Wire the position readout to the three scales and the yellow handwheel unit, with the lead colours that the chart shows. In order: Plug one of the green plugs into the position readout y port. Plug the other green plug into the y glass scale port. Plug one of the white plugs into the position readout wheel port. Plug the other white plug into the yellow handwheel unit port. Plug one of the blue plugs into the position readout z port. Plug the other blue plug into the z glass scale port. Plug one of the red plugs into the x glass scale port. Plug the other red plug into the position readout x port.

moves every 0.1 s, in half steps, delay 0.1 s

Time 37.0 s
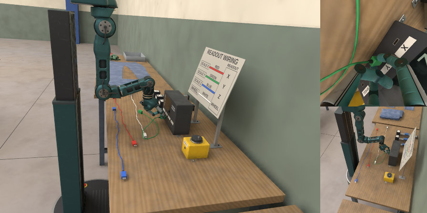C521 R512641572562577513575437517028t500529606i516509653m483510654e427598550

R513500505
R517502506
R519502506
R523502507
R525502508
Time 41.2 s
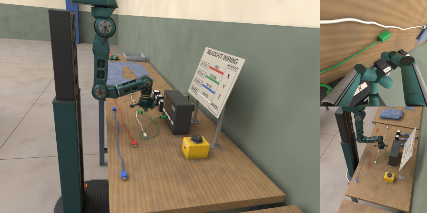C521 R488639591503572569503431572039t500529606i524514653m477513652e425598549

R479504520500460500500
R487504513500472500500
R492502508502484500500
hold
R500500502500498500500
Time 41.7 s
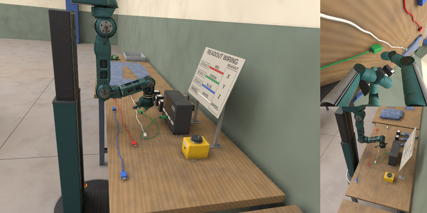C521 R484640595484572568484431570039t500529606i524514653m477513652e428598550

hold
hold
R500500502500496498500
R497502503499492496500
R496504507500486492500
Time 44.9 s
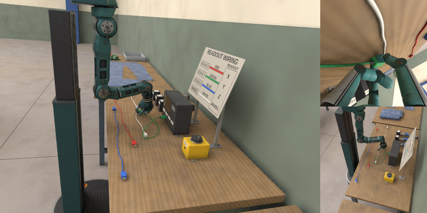C521 R480649601473575561443437553024t500529606i514508653m486508653e425598549

Ri511506498m489506498
Ri508505501m492505501
Ri502501502m498501502
hold
Ri498499501m502499501
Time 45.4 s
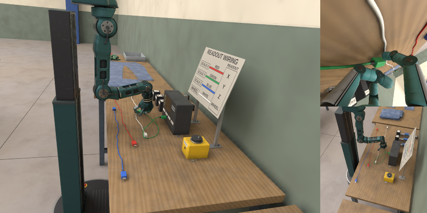C521 R480649601473575561443437553043t500529606i526515652m474515652e425598549

Rm502499500
Ri499499500
hold
hold
R502494500500500502500
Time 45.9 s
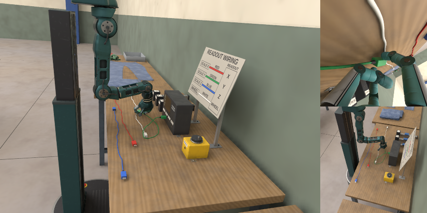C521 R480649601473575561443437553040t500529606i524514652m476514652e425598549

R502488498497500505500
R503478497495500513500
R505468497494500519500
R507464497493498521500
R506466499494498519500
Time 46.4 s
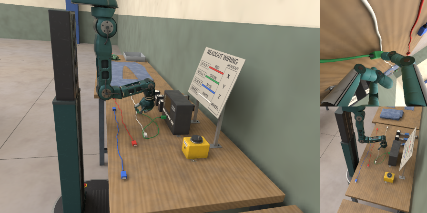C521 R481644600466574558450433555040t500529606i524514652m476514652e433598552

R504474499495498515500
R502484498496498509500
R500492498
R498498500500500502500
hold
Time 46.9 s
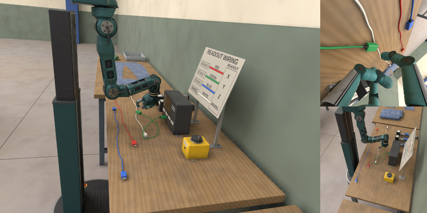C521 R482639600458572555456431557040t500529606i524514652m476514652e438598554

hold
R498504500500496500500
R497508497500490502500
R493514496502484502500
R489522495502478502500
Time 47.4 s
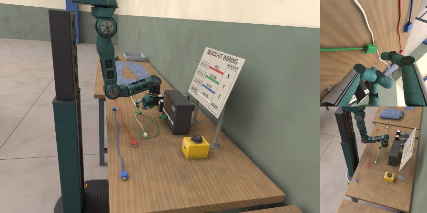C521 R480640599454571552453430554040t500529606i524514652m476514652e438598554

R491530496502482502500
R494534499500488502500
R496530499
R498522500
R500512500
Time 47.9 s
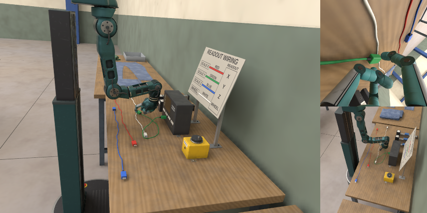C521 R479648599447570548449429549040t500529606i524514652m476514652e439598554

R500504500
hold
hold
Ri489493501m511493501
Ri484491497m516491497
Ri483490495m517490495
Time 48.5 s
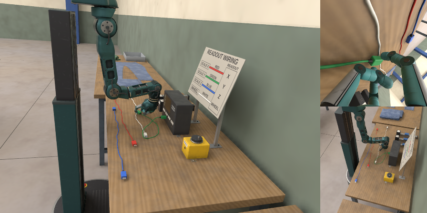C521 R479649599448571548449429549032t500529606i519511653m481511653e439598554

Ri480489491m520489491
Ri480488489m521488489
hold
hold
hold
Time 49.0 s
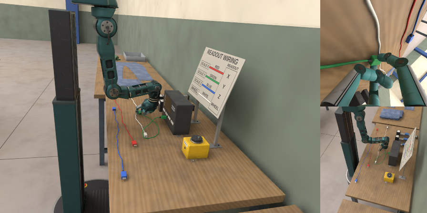C521 R479648599448571548449429549028t500529606i516509653m484509654e439598554

hold
R500492500500500498500
R500480500
R500466500498500498500
R500458500497500497500
R500462500
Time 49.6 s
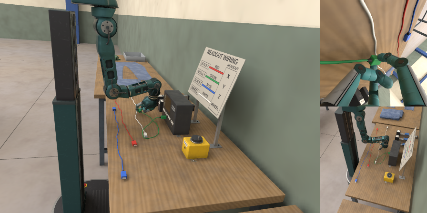C521 R479642598449572547447431550028t500529606i516509654m484509654e439598554

R500472500498500498500
R500486500
hold
hold
hold
R501498506502504500500
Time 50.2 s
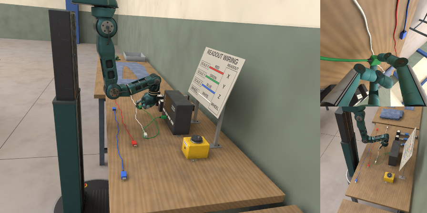C521 R479639598450573546447432550028t500529606i516509654m484509654e439598555

R499498512502510500500
R499498522500520500500
R499498534500530500500
R498496547502540502500
R496494554502548502500
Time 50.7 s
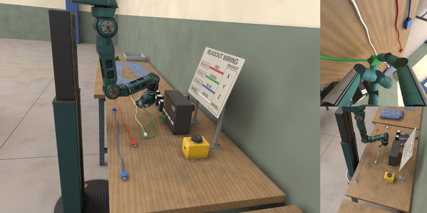C521 R479638605459573555457431558028t500529606i516509654m484509654e437598554

R497494561502554500500
R496494563504556501500
R496494563504556501500
R496494563502556500500
R498494565502556500500
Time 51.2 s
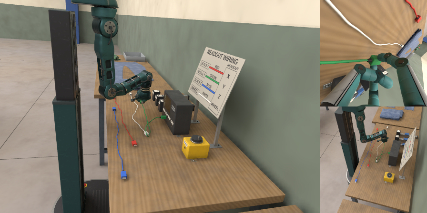C521 R479636623494571570493430571028t500529606i516509654m484509654e433598553

R498492565504556501500
R498494565504556501500
R500494566502558500500
R499494567502558500500
R497494567502556498500
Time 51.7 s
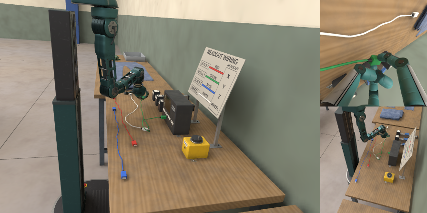C521 R479635641530570565529429564028t500529606i516509654m484509654e435598560

R497494567502556498500
R497494567502556498500
R497494567502556498500
R498494565502554498500
R498492565502554500500
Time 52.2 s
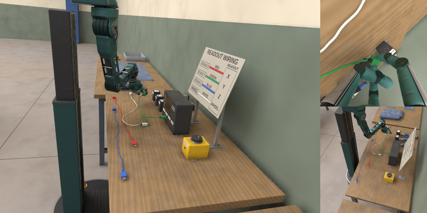C521 R479633658560568543555427540028t500529606i516509653m484509654e437593578

R500494564502552500500
R500494555502546498500
R499496543502536498500
R498496528500524500500
R500496516500514500500
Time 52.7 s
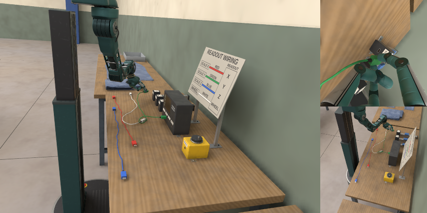C521 R480632671572567518565426517028t500529606i516509653m484509654e438583598

R501498506502506500500
hold
hold
hold
hold
hold
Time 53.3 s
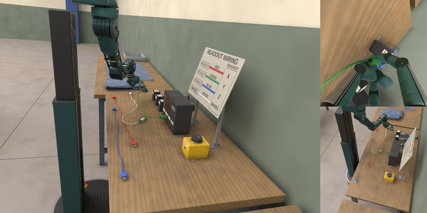C521 R480632672572567517565426515028t500529606i516509653m484509654e438583599

hold
R502504500499502504500
R506510501496502507500
R513520505495502513500
R519530506494504519500
R523532507495504521500
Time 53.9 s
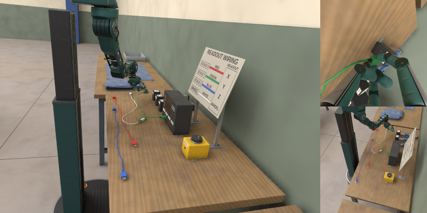C521 R482636672566574513572432515028t500529606i516509653m484509654e442579603

R527528506496502520500
R525516506497502512500
R518506504
R508500502500500502500
hold
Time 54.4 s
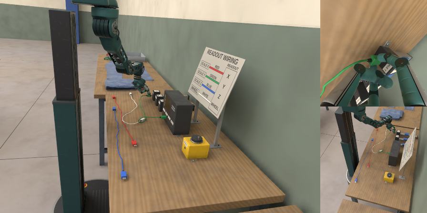C521 R487641673559580510578440516028t500529606i516509653m484509654e447574608

hold
hold
hold
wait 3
R506500499
R512502501
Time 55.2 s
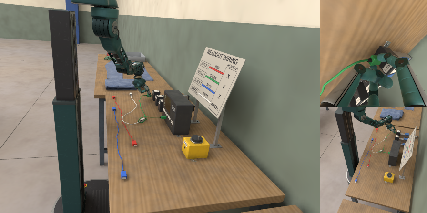C521 R487640673559580510579440516028t500529606i516509653m484509654e448574608

R514500503
R514500503
R514500503
R516502503
R516502503
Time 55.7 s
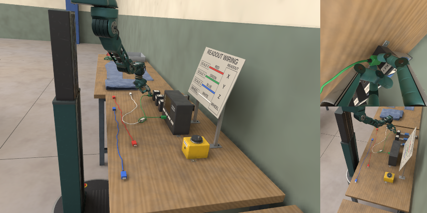C521 R489640674559580510579440516028t500529606i516509653m484509654e449572609

hold
hold
R516504503
R518504504
R521504505
